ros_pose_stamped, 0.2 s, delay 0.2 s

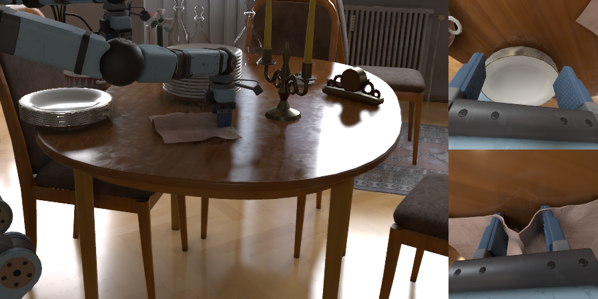R 770 -303 794, 1 0 -100, -30 -95 0, 46. L 589 -8 959, 0 0 -100, 0 -100 0, 94. Camera -72 -1656 1315, 50 79 -35, 85 -53 2
right_pose: {position: {x: 0.7698, y: -0.3029, z: 0.7938}, orientation: {x: 0.989, y: -0.150, z: 0.003, w: 0.000}}
right_gripper: {position: 0.0461}
left_pose: {position: {x: 0.5890, y: -0.0078, z: 0.9588}, orientation: {x: 1.000, y: 0.000, z: 0.000, w: 0.001}}
left_gripper: {position: 0.0940}

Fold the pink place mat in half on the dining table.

right_pose: {position: {x: 0.7677, y: -0.3030, z: 0.8027}, orientation: {x: 0.989, y: -0.150, z: -0.004, w: -0.001}}
right_gripper: {position: 0.0551}
left_pose: {position: {x: 0.5898, y: -0.0082, z: 0.9582}, orientation: {x: 1.000, y: 0.000, z: 0.000, w: 0.000}}
